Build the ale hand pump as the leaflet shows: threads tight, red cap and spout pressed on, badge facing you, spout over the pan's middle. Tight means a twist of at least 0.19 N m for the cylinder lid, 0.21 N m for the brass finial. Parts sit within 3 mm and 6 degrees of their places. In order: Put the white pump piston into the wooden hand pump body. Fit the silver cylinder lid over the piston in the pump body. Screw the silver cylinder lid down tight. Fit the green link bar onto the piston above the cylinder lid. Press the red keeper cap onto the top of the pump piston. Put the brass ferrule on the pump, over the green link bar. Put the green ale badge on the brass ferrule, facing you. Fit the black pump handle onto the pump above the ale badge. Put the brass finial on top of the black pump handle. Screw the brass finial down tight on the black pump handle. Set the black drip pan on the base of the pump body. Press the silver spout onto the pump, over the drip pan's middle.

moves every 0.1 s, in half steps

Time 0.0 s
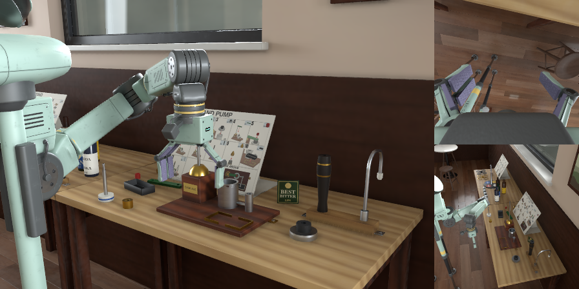C513 R485572477500600500588500452120e443533554

hold
R500494500
R500484500e500484500
R500474500e500472500
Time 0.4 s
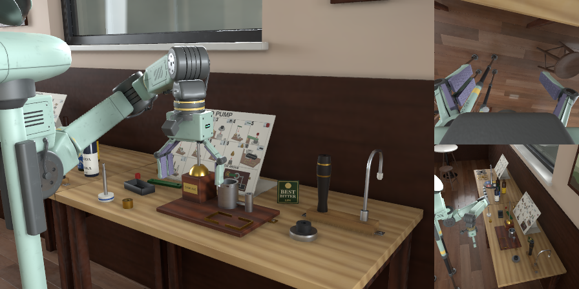C513 R485569477500600500588500452120e443532553

R500474500e500470500
R500484500e500484502
hold
hold
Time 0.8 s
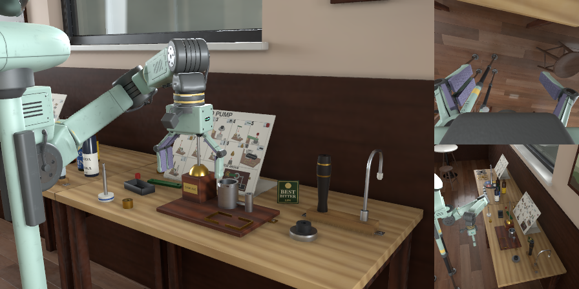C513 R485566477500600500588500452120e443528554

R495502508500496500500
R488502519500490500500
R479504534500482500500
R470506550500474500500
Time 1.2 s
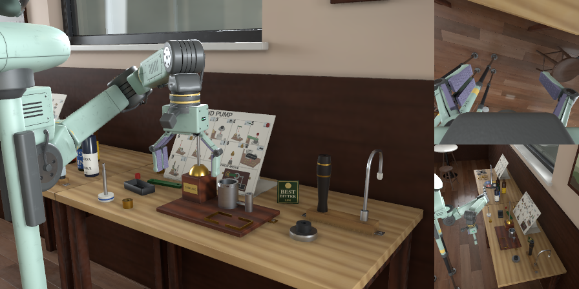C513 R482567482500600500592500461120e439528557

R458508567500466500500
R451508580500458500500
R446510590500454502500
R444512593500452502500
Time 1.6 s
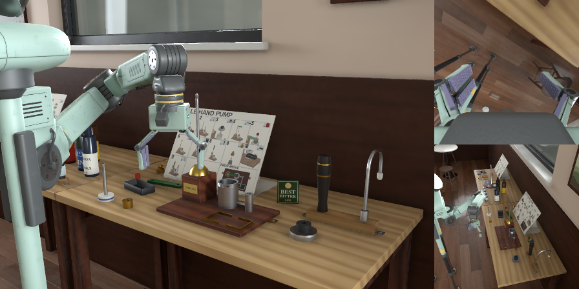C513 R471569499500600499600500491120e420531567

R442512593500450502500
R442510593502450500500
R442510595502450500500e357492504
R442512595502452502500e358488492
